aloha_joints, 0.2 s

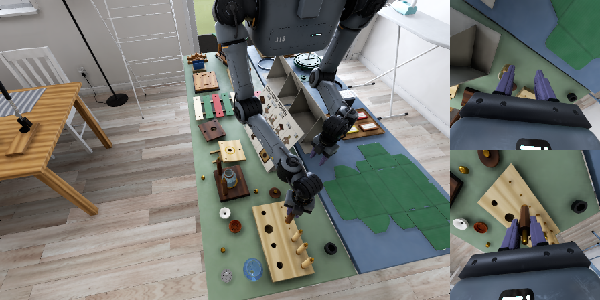R joints 22 -6 -15 65 -10 -87 55, 539 -93 175, 1 0 -100, 48 88 0, 24. L joints -11 -5 -9 106 -54 -99 -6, 326 104 191, 0 0 -100, 92 40 0, 42. Torso joints 786. Base. Camera 812 -385 974, -62 8 -78, 17 98 -3
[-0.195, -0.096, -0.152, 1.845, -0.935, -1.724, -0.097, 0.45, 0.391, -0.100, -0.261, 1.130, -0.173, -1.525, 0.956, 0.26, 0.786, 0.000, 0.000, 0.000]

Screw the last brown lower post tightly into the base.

[-0.195, -0.095, -0.154, 1.846, -0.935, -1.723, -0.095, 0.45, 0.252, -0.066, -0.217, 1.326, -0.265, -1.588, 0.856, 0.00, 0.786, 0.000, 0.000, 0.000]
